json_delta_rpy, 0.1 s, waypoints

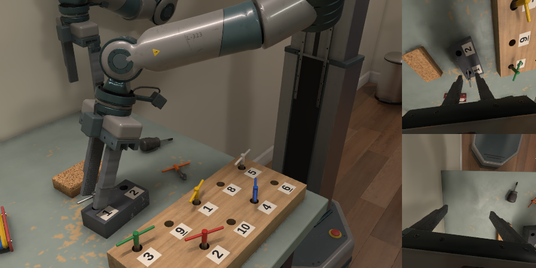R 644 -229 132, 0 0 -100, 0 100 0, 128. L 817 107 66, 35 0 -94, 2 100 0, 39. Camera 1054 649 523, -59 -63 -50, -73 68 1

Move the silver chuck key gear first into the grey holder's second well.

{"right": {"position": {"x": 0.0, "y": 0.2, "z": -0.1}}, "left": {"position": {"x": -0.4, "y": 0.4, "z": -6.3}, "rotation": {"roll": 0.0, "pitch": 0.5, "yaw": 0.5}}}
